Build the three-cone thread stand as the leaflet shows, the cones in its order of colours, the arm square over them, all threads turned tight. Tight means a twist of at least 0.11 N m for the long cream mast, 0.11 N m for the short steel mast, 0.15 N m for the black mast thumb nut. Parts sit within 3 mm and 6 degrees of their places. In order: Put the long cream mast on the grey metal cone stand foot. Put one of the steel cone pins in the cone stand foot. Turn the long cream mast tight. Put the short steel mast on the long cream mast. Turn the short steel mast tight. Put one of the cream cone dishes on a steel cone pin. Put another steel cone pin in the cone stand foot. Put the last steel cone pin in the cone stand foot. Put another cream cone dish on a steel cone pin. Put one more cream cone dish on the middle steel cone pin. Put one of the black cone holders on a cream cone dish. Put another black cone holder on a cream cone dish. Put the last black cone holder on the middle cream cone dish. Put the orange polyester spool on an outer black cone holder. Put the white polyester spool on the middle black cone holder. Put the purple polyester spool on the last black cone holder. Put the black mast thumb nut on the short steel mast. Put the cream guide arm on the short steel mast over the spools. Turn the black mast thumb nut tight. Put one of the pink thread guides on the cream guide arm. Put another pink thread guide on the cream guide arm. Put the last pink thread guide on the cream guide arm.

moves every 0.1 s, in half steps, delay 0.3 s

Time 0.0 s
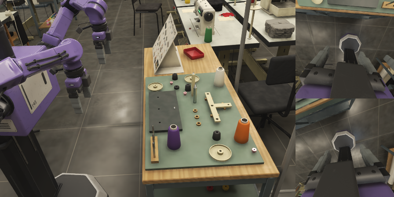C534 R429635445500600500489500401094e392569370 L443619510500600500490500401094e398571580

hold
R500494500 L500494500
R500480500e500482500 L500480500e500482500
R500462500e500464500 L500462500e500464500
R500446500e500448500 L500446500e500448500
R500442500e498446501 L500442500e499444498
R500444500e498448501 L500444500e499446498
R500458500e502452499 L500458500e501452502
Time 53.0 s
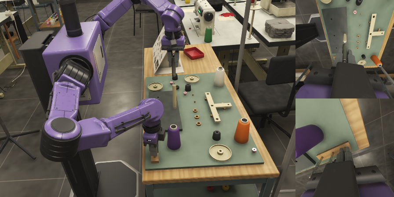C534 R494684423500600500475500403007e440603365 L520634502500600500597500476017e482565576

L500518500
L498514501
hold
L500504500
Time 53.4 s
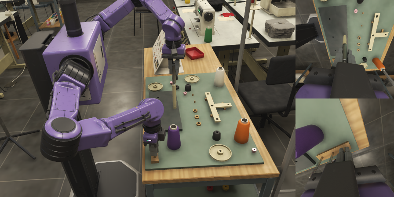C534 R494684423500600500475500403007e440603365 L520640502500600500597500476017e484568576

hold
hold
L500504500500548500500
L500504500500594500500e499498498
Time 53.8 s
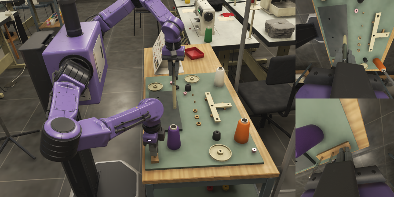C534 R494684423500600500475500403007e440603365 L520641502500600500597500476017e484568576

L500504500500628500500
L502504499500634500500
L502504499500636500500
L502504499500636500500
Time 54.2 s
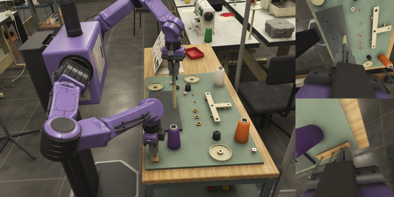C534 R494684423500600500475500403007e440603365 L520641502500600500584500445017e484568576

L500502500500638500500
L502502499500630500500
L502502499500590500500
L502502499500546500500
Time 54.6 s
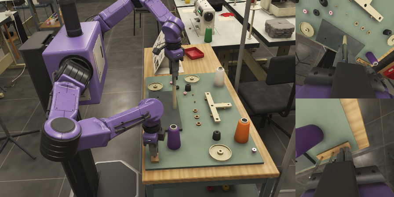C534 R494684423500600500475500403007e440603365 L520641502500600500506500400017e484569576

hold
hold
hold
L502504499500454500511
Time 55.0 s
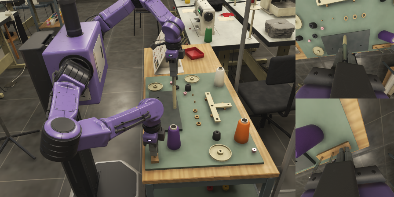C534 R494684423500600500475500403007e440603365 L520641502500600500467500406017e484569576

L502502499500408500500
L500502500500372500500
L500500500500366500500e496492498
L498500501500364500500
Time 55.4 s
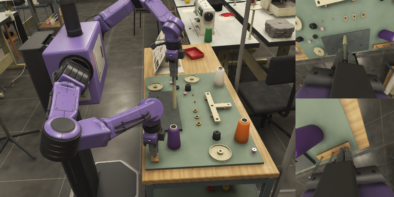C534 R494684423500600500475500403007e440603365 L520642502500600500479500402028e485569576

L500500500500364500500
L500498500500364500500
L500498500500364500500
L500500500500366500500
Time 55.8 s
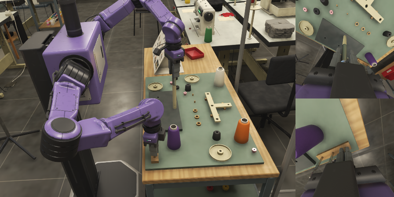C534 R494684423500600500475500403007e440603365 L520642502500600500558500418028e484568576

L500500500500366500500
L500500500500366500500
L500500500500364500500
L500500500500364500500
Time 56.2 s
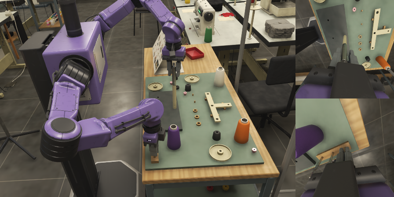C534 R494684423500600500475500403007e440603365 L520642502500600500599500488028e484568575

L500500500500364500500e495490496
L498498501500364500500
L498498501502364499500
L500500500500366500500
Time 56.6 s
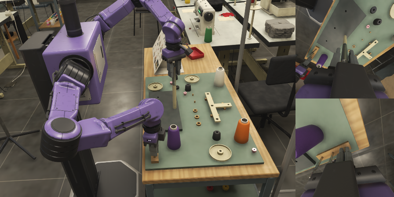C534 R494684423500600500475500403007e440603365 L520642502500600500576501565028e484567575

L500500500500366500500
L501500502500366500500
L501500502500364500500
L500500500500364500500
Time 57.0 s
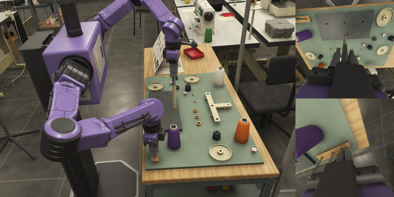C534 R494684423500600500475500403007e440603365 L520642502500600500492500600028e483566575

L499500498500364500500
L497500499500364500500
L500500500500366500500e494488492
L500500500500366500500
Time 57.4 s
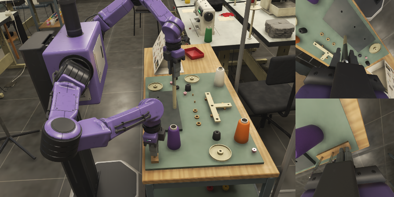C534 R494684423500600500475500403007e440603365 L520642502500600500421500561028e483565574

L501498502500380500472
L498498501498456501500
L500500500500546500500
L500500500500610500500
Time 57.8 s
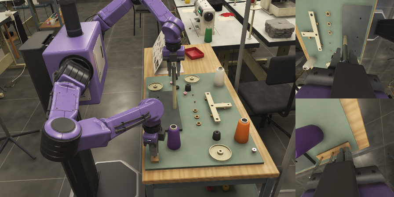C534 R494684423500600500475500403007e440603365 L520642502500600500400500493028e482563573

L500500500500632500500
L501500502500636500500
L501500502500636500500
L501500502500636500500
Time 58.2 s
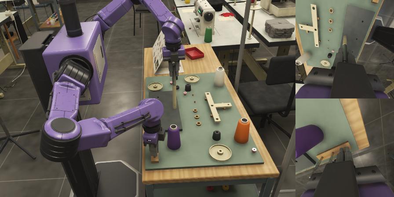C534 R494684423500600500475500403007e440603365 L520642502500600500404500527017e482564574

L503500501500634500500
L503500501500634500500
L503500501500636500500
L503500501500636500500e500500500
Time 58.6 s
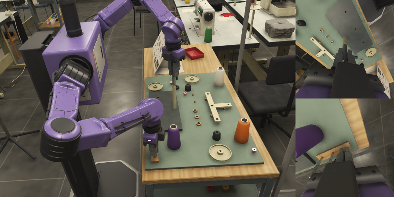C534 R494684423500600500475500403007e440603365 L520642502500600500447500585017e483566575

L502500499500636500500
L502500499500636500500
L502500499500636500500
L502500499500634500500
